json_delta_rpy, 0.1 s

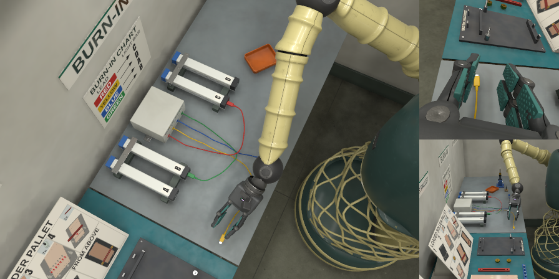R 534 430 80, 24 78 -58, 96 -29 0, 40. Camera 490 598 1307, 15 -31 -94, -92 -40 -2

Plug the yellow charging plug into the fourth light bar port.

{"arm": {"position": {"x": -0.4, "y": 2.6, "z": -6.8}, "rotation": {"roll": 0.1, "pitch": 0.0, "yaw": 3.6}}}
